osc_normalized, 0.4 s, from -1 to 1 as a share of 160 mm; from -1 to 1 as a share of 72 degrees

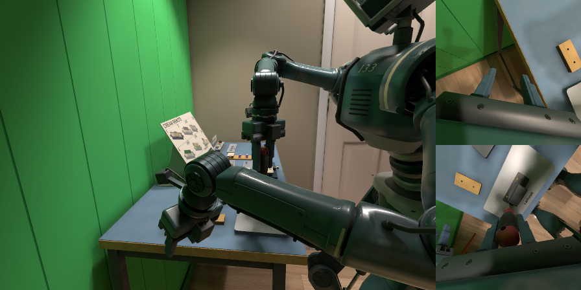R 366 109 171, 3 1 -100, -72 -70 -2, 32. L 527 317 63, 40 -27 -87, -56 -83 0, 48. Base. Camera 349 712 381, 22 -94 -25, -98 -21 -4

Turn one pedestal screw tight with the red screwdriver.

[-0.004, 0.002, 0.031, 0.001, 0.004, 0.146, 0.52, 0.000, 0.000, 0.000, 0.000, 0.000, 0.000, 0.12, 0.000, 0.000, 0.000]
